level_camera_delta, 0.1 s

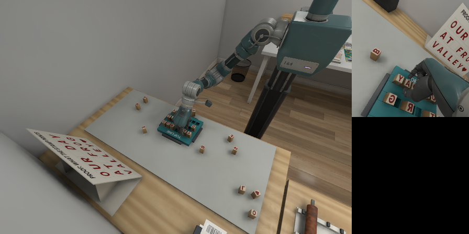R 16 684 522, 4 100 3, -56 5 -83, 18, tips 15 22 125, 16 67 126, 7 44 64, -10 42 57, -22 41 52. Base. Camera 1572, -3 74 67, 100 4 0

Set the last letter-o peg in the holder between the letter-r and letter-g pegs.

R502476498500500500511t500494500i500510500m500499507r500498506l501498505 B500500500
